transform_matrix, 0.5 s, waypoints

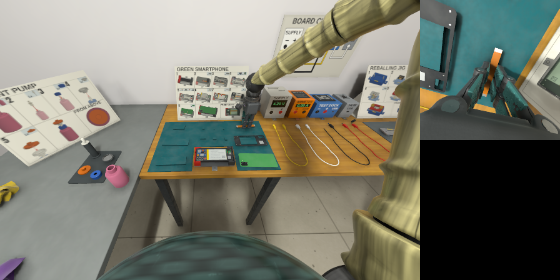R 760 -242 846, 0 0 -100, 100 4 0, 13. Head -3 43. Camera 133 -5 1319, 73 -4 -68, -5 -100 0
matrix: -0.036 0.999 0.003 0.760 0.999 0.036 -0.001 -0.242 -0.001 0.003 -1.000 0.846; gripper: 0.013
head: -0.052 0.750

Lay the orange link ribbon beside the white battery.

matrix: -0.037 0.999 0.004 0.758 0.999 0.037 -0.002 -0.241 -0.002 0.004 -1.000 0.865; gripper: 0.010
